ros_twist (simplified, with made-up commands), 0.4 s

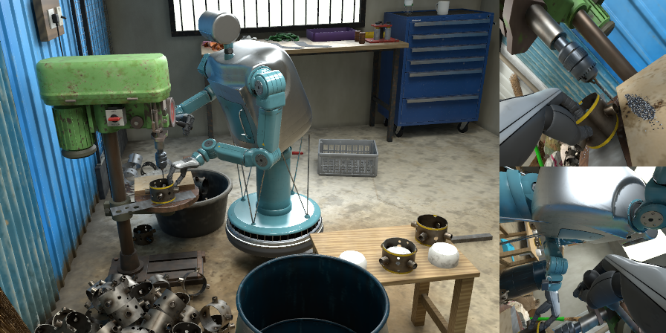R 312 -247 208, 48 72 -51, -29 67 68, 0, tips 12 51 120, 19 45 124, 3 51 127. L 471 -62 61, 47 1 -88, -88 -5 -47, 0, tips 15 -40 124, 22 -53 125, 4 -57 125. Base. Camera 1139 1700 897, -47 -79 -38, -85 52 -4

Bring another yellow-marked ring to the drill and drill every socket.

right_twist: {linear: {x: 0.000, y: 0.000, z: 0.000}, angular: {x: 0.00, y: 0.00, z: 0.00}}
right_gripper: {position: 0.000}
right_thumb: {thumb_x: 0.000, thumb_y: 0.000, thumb_z: 0.000}
right_index: {index_x: 0.000, index_y: 0.000, index_z: 0.000}
right_middle: {middle_x: 0.000, middle_y: 0.000, middle_z: 0.000}
left_twist: {linear: {x: -0.018, y: -0.033, z: -0.014}, angular: {x: -0.04, y: 0.00, z: 0.08}}
left_gripper: {position: 0.000}
left_thumb: {thumb_x: 0.000, thumb_y: 0.005, thumb_z: 0.002}
left_index: {index_x: 0.000, index_y: -0.003, index_z: 0.002}
left_middle: {middle_x: 0.000, middle_y: 0.000, middle_z: 0.000}
cmd_vel: {linear: {x: 0.000, y: 0.000}, angular: {z: 0.000}}
